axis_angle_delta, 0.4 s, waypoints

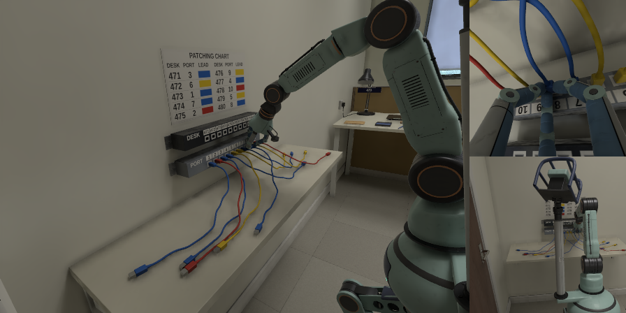R 557 -64 133, 53 -13 -83, 68 65 33, 9, tips 0 -11 147, 16 8 143, -8 3 148. Base. Camera 42 728 413, 57 -75 -33, -80 -59 -6

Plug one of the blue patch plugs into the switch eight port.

position: -0.1 0.0 -0.1; rotation: 0.23 0.78 -0.58 0.1; gripper: 0.0; thumb: 0.0 1.5 -0.7; index: -1.5 -0.8 -0.8; middle: 0.8 0.1 -0.4
base: 0.0 0.0 0.0
